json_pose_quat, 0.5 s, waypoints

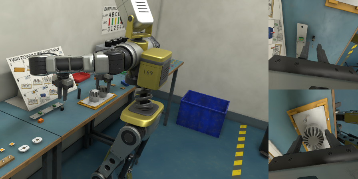R 309 -177 58, 0 0 -100, -100 7 0, 72. L 396 114 79, 0 0 -100, -100 6 0, 24. Base. Camera -421 1150 713, 33 -86 -38, -90 -41 13
{"right": {"position": [0.309, -0.177, 0.058], "rotation": [0.000, 0.681, -0.733, 0.000], "gripper": 0.072}, "left": {"position": [0.396, 0.114, 0.079], "rotation": [0.002, -0.685, 0.729, 0.001], "gripper": 0.024}, "base": [0.000, 0.000, 0.000]}

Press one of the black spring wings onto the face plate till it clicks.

{"right": {"position": [0.309, -0.177, 0.078], "rotation": [0.000, 0.678, -0.735, 0.000], "gripper": 0.067}, "left": {"position": [0.396, 0.114, 0.074], "rotation": [-0.001, -0.699, 0.715, -0.002]}}
